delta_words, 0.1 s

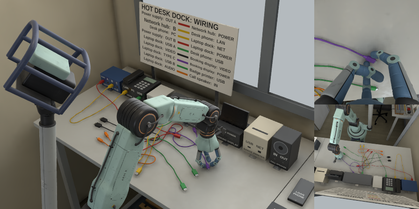R 126 1164 1207, 0 100 -2, 16 -2 -99, 28, tips 0 28 102, 16 9 147, -17 9 147. Base. Camera 1179, -4 58 81, 100 7 0

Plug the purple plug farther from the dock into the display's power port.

R close 6t500500499i495497500m505497500 B500500500
